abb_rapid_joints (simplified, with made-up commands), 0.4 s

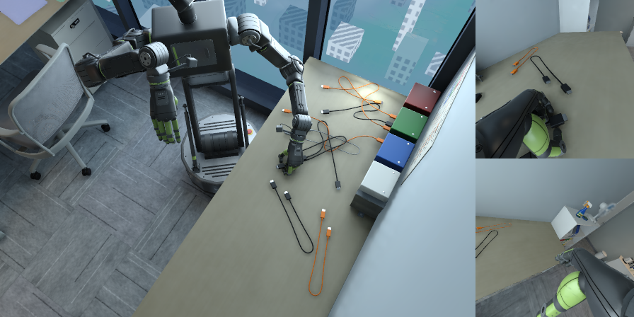R joints 123 19 -77 80 -96 101 -121, 501 -50 525, 0 0 -100, 100 0 0, 96, tips 15 -12 123, 21 106 124, 4 106 125, -13 107 122, -28 104 102. L joints -4 35 2 99 56 -54 14, 453 299 -3, 5 -49 -87, -99 -11 1, 20, tips 17 -22 106, 17 -71 107, 6 -44 74, -10 -40 66, -22 -39 60. Torso joints 474. Base. Camera 1150 161 1526, -45 -3 -89, 10 99 -8
T_ROB_R: MoveAbsJ [122.6,19.0,-77.0,79.5,-96.2,100.6,-120.5], v10, fine, tool0;
T_ROB_R: g_MoveTo 96.0;
T_ROB_R: Set_thumb [14.9,-12.0,123.1];
T_ROB_R: Set_index [21.1,105.7,124.2];
T_ROB_R: Set_middle [4.0,106.3,125.3];
T_ROB_R: Set_ring [-12.5,106.7,121.6];
T_ROB_R: Set_little [-28.2,104.4,102.2];
T_ROB_L: MoveAbsJ [-3.5,34.7,2.3,98.9,55.8,-53.8,14.0], v10, fine, tool0;
T_ROB_L: g_MoveTo 19.8;
T_ROB_L: Set_thumb [16.9,-22.4,106.5];
T_ROB_L: Set_index [16.8,-70.5,107.4];
T_ROB_L: Set_middle [6.4,-43.8,74.2];
T_ROB_L: Set_ring [-9.8,-40.0,66.2];
T_ROB_L: Set_little [-21.6,-39.0,59.8];
Set_torso [474.5];
Set_base [0.0,0.0,0.0];

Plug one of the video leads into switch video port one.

T_ROB_R: MoveAbsJ [122.7,19.0,-76.9,79.6,-96.2,100.7,-120.5], v10, fine, tool0;
T_ROB_L: MoveAbsJ [-3.8,35.3,2.4,99.7,56.1,-54.7,14.3], v10, fine, tool0;
T_ROB_L: g_MoveTo 10.7;
T_ROB_L: Set_thumb [17.8,-28.6,106.6];
T_ROB_L: Set_index [18.2,-62.3,107.6];
T_ROB_L: Set_middle [6.5,-43.8,74.3];
T_ROB_L: Set_ring [-9.5,-39.7,66.4];
T_ROB_L: Set_little [-21.4,-39.0,59.9];
Set_base [0.1,0.1,0.0];
